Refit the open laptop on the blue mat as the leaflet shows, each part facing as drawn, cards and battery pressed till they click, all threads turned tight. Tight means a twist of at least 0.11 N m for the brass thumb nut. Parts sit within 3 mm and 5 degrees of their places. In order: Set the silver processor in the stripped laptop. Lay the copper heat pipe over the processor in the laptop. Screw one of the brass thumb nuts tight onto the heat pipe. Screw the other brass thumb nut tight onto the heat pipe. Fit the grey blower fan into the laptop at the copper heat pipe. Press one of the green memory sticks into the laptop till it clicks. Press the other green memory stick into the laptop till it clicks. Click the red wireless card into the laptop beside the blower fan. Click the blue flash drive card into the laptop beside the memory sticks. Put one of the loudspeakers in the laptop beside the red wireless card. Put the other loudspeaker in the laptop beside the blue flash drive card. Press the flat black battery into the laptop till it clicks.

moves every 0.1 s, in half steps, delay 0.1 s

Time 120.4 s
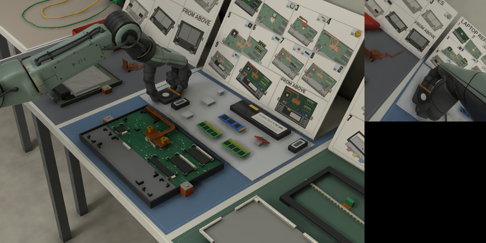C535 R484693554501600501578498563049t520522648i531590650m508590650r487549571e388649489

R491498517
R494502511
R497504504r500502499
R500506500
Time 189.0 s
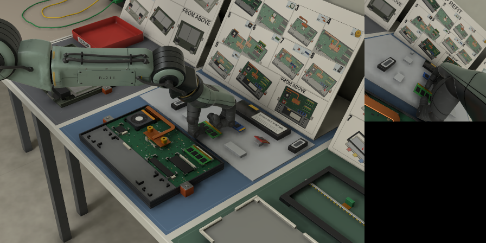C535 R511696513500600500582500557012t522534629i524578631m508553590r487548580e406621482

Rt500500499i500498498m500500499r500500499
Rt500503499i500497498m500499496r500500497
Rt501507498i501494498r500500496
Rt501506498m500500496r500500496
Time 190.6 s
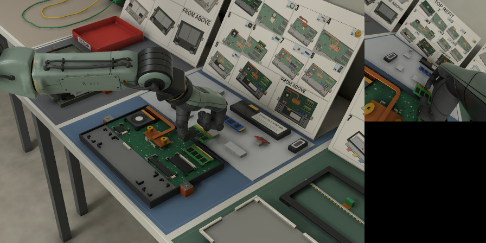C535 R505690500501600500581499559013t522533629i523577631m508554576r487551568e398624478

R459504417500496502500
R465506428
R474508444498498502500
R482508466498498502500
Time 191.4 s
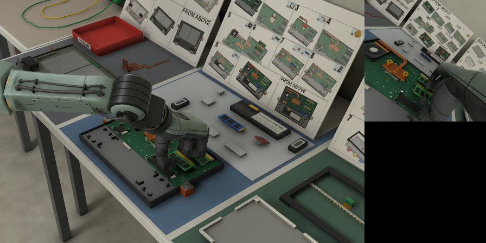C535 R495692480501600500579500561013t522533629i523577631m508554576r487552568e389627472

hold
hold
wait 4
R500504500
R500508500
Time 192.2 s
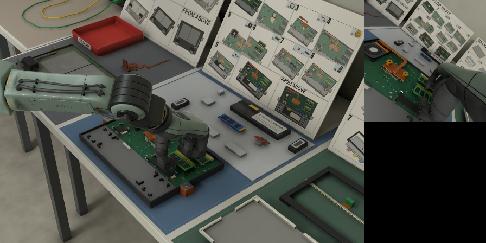C535 R495692480500600500579500561013t522533629i523577631m508554576r487552568e390627473

R500508500
R500506500
R500504500t500504498i501495498
R500502500t500501499i500498499
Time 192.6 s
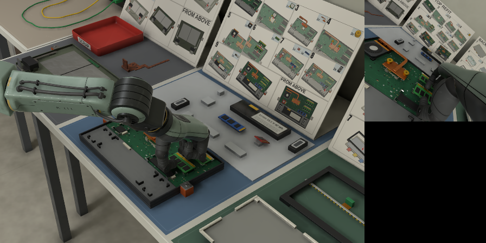C535 R495694480500600500579500561013t522533629i523577631m508554576r487552568e390627472

Rt500499500i500501500
hold
Rt500498500i500501500
Rt500497500i499504500m500499504r500498504
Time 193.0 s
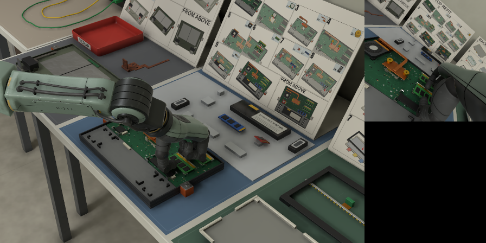C535 R495694480500600500579500561014t522533629i523578631m508554576r487552568e390627472

Rt500497500i499505500m500498508r500497507
Rt500499500m500498509r500497508
Rm500500507r500499506
R500494500m500500505r500500504
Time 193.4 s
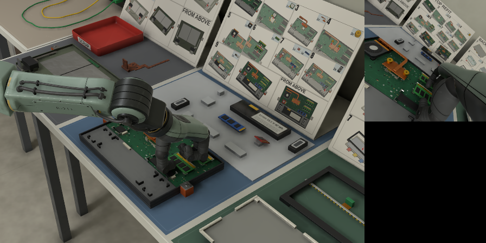C535 R495694480500600500579500561018t522530629i523582631m508552585r487548576e390627472

R500488500m500501504r500500503
R500490500
Rm500500501
hold
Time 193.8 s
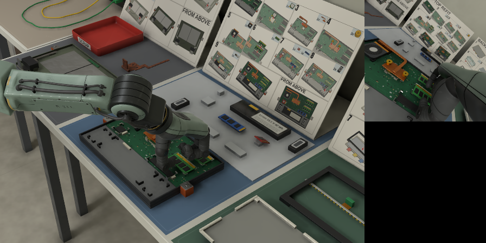C535 R495692480500600500579500561018t522530629i523583631m508552589r487548579e390627472

R500500500t500502500i500498500
Rt500505500i501494500
hold
Ri501494500
Ri500496500
Rt500501500
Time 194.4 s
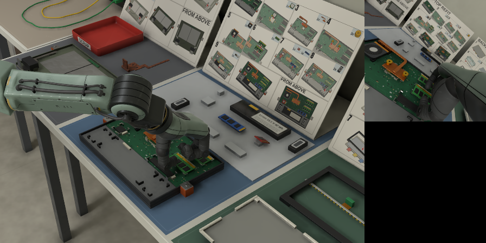C535 R495692480500600500579500561010t522535629i524576631m508552589r487548579e390627472

Rt500502500
Rt500503500
Rt500501499i500497499
Ri500499500
hold
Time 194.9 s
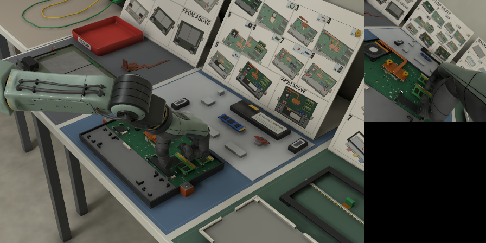C535 R495692480500600500579500561006t522538628i524573631m508552589r487548579e390627472

Rt500501500i500501500
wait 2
R500504500t500501500
R500508500
R500512500
R500514500
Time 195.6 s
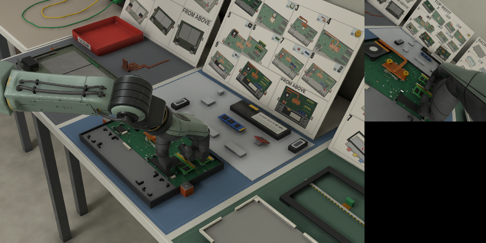C535 R495693480500600500579500561005t522539628i524573631m508552589r487548579e390627472

R498514500
R498518500t500500501
R498522500t500500501i500499500
R498524500t500502500i500497500m500500497r500500498
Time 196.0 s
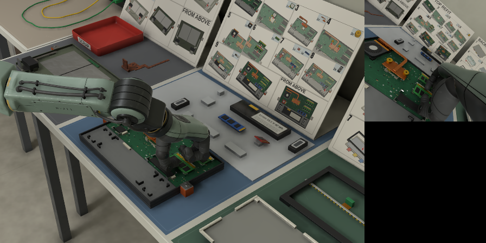C535 R495694480501600500579499561005t522539627i524573630m508552589r487548579e390627472

Rt500505499i500495499m500500496r500500496
R498522500m500500496
Rm500500496r500500496
Rt500502501i500499501m500500496r500500497
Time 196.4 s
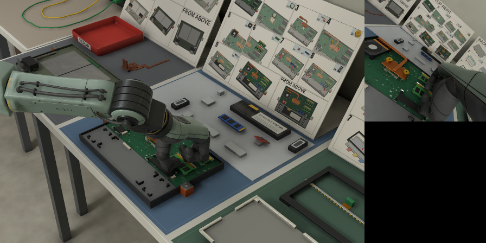C535 R495695480501600500579499561001t522541625i525570628m508552585r487548576e390627472

Rt500501502i500500502m500500496r500500497
Rt500500502i500501502m500500496r500501497
Ri499502502m500501497
Rt500499502m500501500r500501499
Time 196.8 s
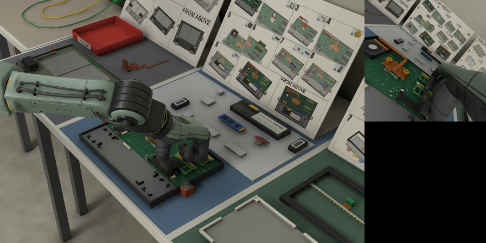C535 R495695480501600500579499561000t523541626i525569628m508552580r487549572e390627472

Ri499503502m500500502r500500501
R498518502t500498503m500499503r500500502
R498504502t500494509i498507508m500499503r500500503
R500488502500500502500t499483518i496520518m500500506r500499505
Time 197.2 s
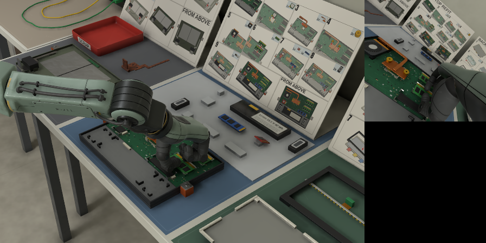C535 R495694480501600500579499561000t522542626i525570628m508552581r487549572e390627472

R505478505500502502500t497474520i495531520m500500506r500499506
R511476508500504502500t495471516i497524513m500500506r500499505
R525476517500508502500t500478507i498522506
R544474527500510502500t501492502i498528503
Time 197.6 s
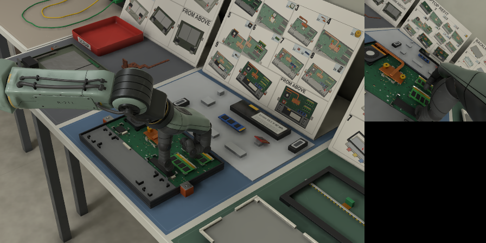C535 R497688481500600500580500559038t519514648i521590649m508552589r487548579e390627473

R549482530499512504500t500497500i499509500
R548486527498512502500t499500500i500500499
R548490525498512502500i500495500
R550494528500514502500
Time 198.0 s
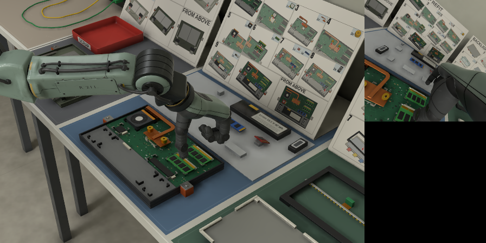C535 R507685487498600499585503552050t520509649i519605650m508552590r487548579e398624474

R553498530500514502500
R553500530498512500500
R551500530498512500500
R550500528500512500500
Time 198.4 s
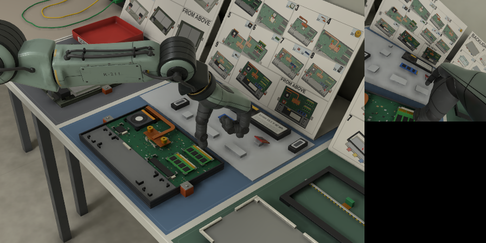C535 R519685494496600498590505543049t519509649i519603650m508552590r487548579e409620477

R548498527500512500500
R546500527500512502500
R541502522498510502500
R535504519498508500500
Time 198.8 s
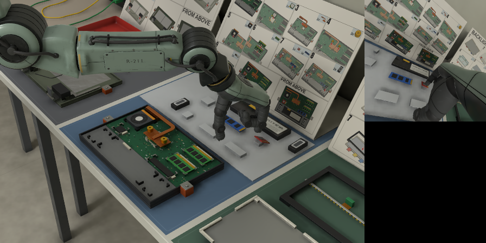C535 R529685500493600498594507535049t519509649i519603650m508552590r487548579e420614480

R529504518500506498500
R524504513500504500500
R513504508500502500500
hold
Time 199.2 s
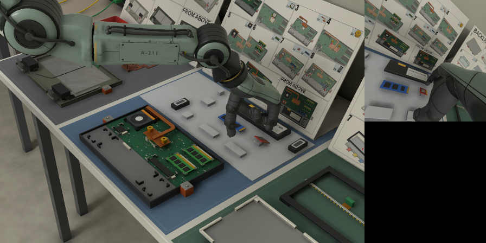C535 R535686503493600498595508531049t519509649i519603650m508552590r487548579e428608482

R500500500
hold
hold
hold
hold
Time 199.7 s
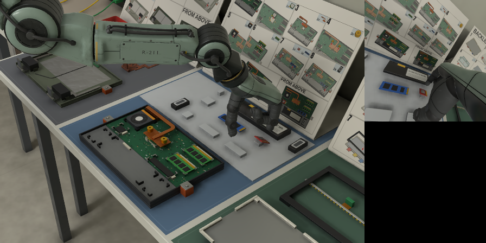C535 R535686503493600498595507531049t519509649i519603650m508552590r487548579e429608483

hold
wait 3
R498514500
R496528499498502500500
R498526500
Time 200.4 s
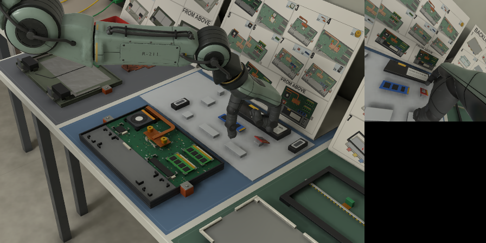C535 R535688503493600498595507530049t519509649i519603650m508552590r487548579e429608483

R500518500
R500510500
R498508500
R496504497
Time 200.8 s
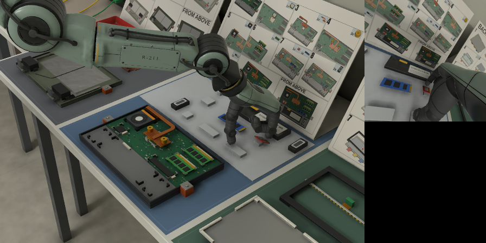C535 R535692503493600497595507530049t519509649i519603650m508552590r487548579e430607483

R493500495
R491500494
R491500494
R496496497
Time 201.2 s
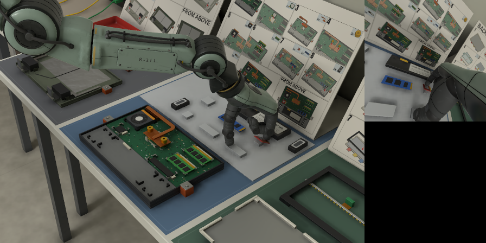C535 R533692502494600497595507530049t520509649i519603650m508552590r487548579e428608482

R500492500
R504482503
R502480500t500501500
R506490499502494498500t500503498i500496496
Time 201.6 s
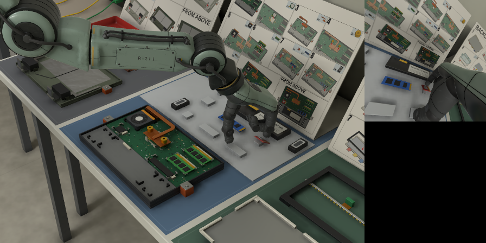C535 R533689502494600497595507530049t520510649i519603650m508552590r487548579e427609482

R512502500503488494500t500507491i500493490
R518508501503484493500t501510483i501491485
R516510499503484493500t502509483i502492485
R516510499503486493500t502507489i502492491
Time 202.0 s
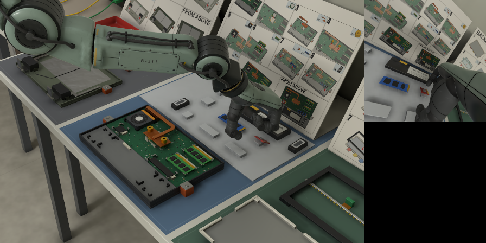C535 R536690502498600499592503539033t521520636i520593637m508552590r487548579e429607481

R514508499503486493500t501508496i502491496
R514508499503486493500t500504499i500497499
R516508499503488493500t500501499i500497499
R511506498503492494500i500498500
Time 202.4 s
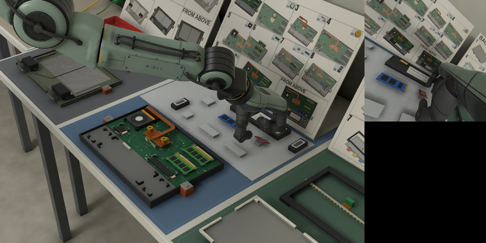C535 R540692502503600501587497549022t522527629i522585631m508552590r487548579e434603480

Rt500501500
Rt501500500i500499500
Rt500503500i500497499m500500498r500500499
Rt500501500i500499500m499500500r500500501
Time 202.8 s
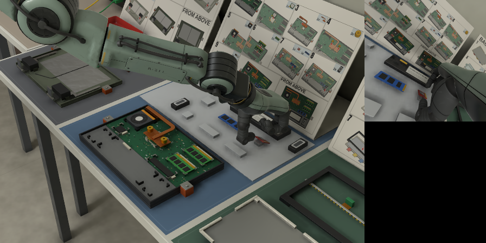C535 R541692502505600502586495551021t522527629i523582630m508552590r487548579e437601479

hold
Rt500502500i500501500m500500501r500500501
hold
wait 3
R489498494497486506500
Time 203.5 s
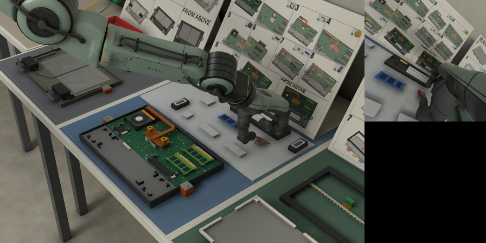C535 R541692502505600502586495551017t522531629i523582630m508552589r487548580e437601479

R480498488494474511500
R481500484497482507500
R482504486
R489508492
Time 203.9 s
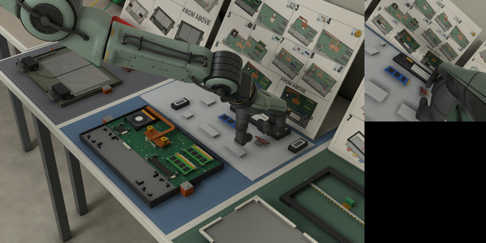C535 R538692500500600500580500561017t522531629i523582630m508552590r487548580e439599477

R496508497
R500508500
R498508500
R496508497
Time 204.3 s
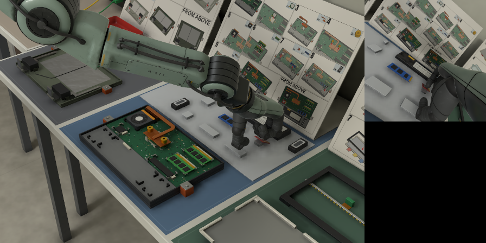C535 R536694499500600500580500561017t522531629i523582630m508552590r487548580e438600476

R496506497
R496502497
R496502497
R494502497
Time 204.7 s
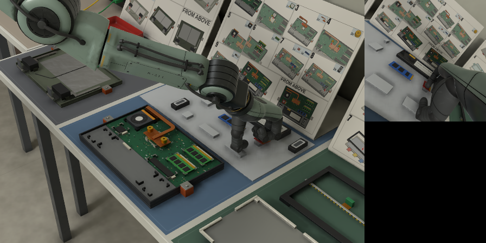C535 R536695498500600500580500561017t522531629i523582630m508552590r487548580e437600476

R494500497
R493500497
R495500495
hold
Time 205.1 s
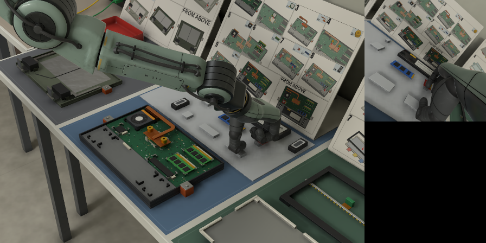C535 R534695497500600500580500561017t522531629i523582630m508552590r487548580e436602476

R500498500
R500494500
R500490500
R502488502
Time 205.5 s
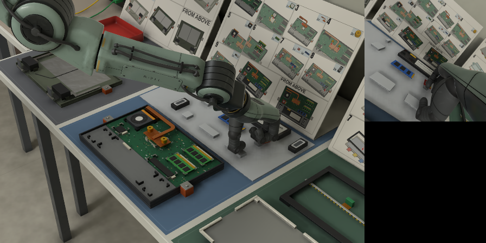C535 R534695497500600500579500561017t522531629i523582630m508552590r487548580e435603476

R507486505
R514490511500500498500
R521496516503500496500
R525500519505500495500
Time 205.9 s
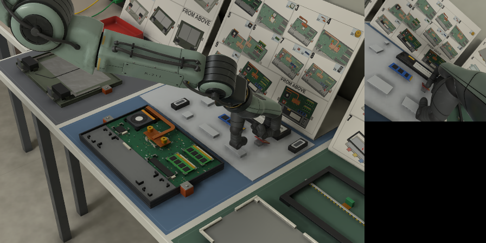C535 R536692498500600500580500561017t522531629i523582630m508552590r487548580e435602476

R523498517503500494500
R515498509
R504500503500500498500
hold
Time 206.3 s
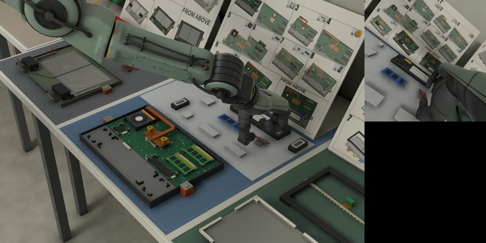C535 R540692502503600502579496561017t522531629i523582630m508552590r487548580e442596477

hold
hold
hold
hold
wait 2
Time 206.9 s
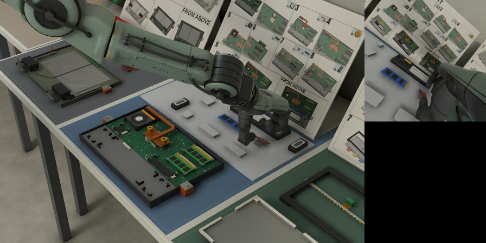C535 R540692502504600503579495561017t522531629i523582630m508552590r487548580e441596477

R500498500500514500500t500498500i500502500
R500496500500528500500t500497500i500503500
R498496502500534502500
R500496502500536502500
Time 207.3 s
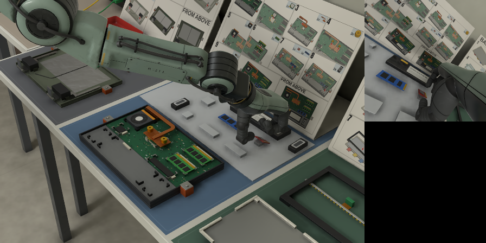C535 R540692501504600502587496549020t522528629i523584630m508552590r487548580e436601478

R502500502500538500500
R502500502498540500500
R502498502498540500500
R500500502500542502500
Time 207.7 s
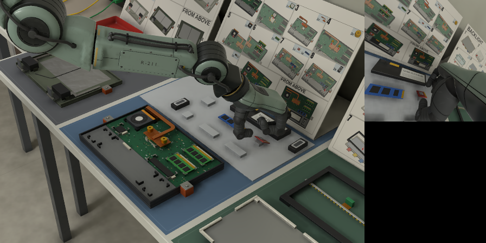C535 R541691502503600501598497521021t522528629i523585630m508552590r487548580e430607482

R499500504500542502500
R502500502498542502500
R502500502498532500500
hold
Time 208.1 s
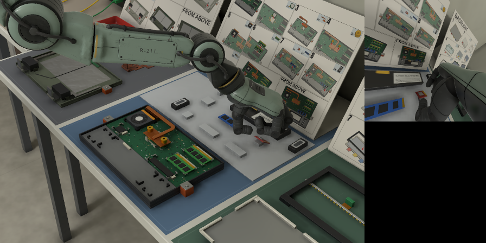C535 R541691502502600500600498490021t522528629i523585630m508552590r487548580e428608486

hold
hold
R500498500
R500498500
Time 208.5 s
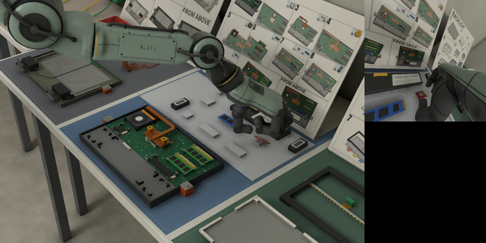C535 R541691502503600500599497487021t522528629i523585630m508552590r487548580e428607488

Re496512499
Re492526499
Re490534498
R500498500e490538498
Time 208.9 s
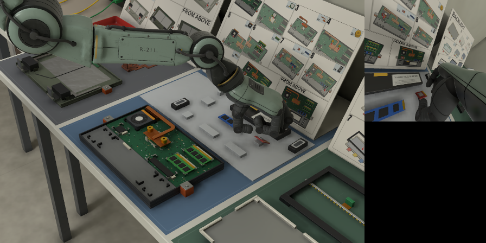C535 R541691502503600500599497488021t522528629i523585630m508552590r487548580e427612487

Re490542498
Re492544499
Re494544499
Re496544499
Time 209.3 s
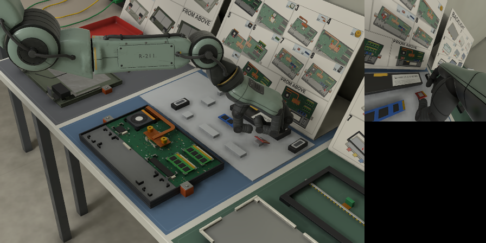C535 R541691502503600500599497487021t522528629i523585630m508552590r487548580e425619487

Re496542499
Re498538500
R500500500e500532500
R500502500e500524500
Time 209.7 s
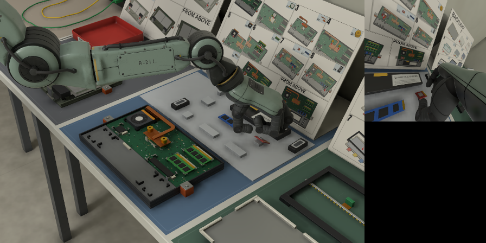C535 R541691502503600500599497487021t522528629i523585630m508552590r487548580e424629487

Re502518500
hold
hold
hold
